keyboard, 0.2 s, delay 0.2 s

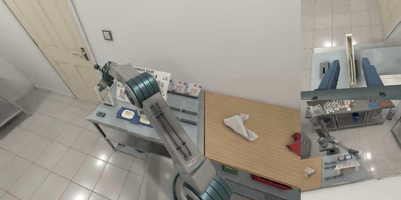R -339 535 584, -56 81 18, 30 0 95, 40. Base. Camera 747, 0 75 66, 100 0 0

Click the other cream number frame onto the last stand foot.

> a3 f6 w1
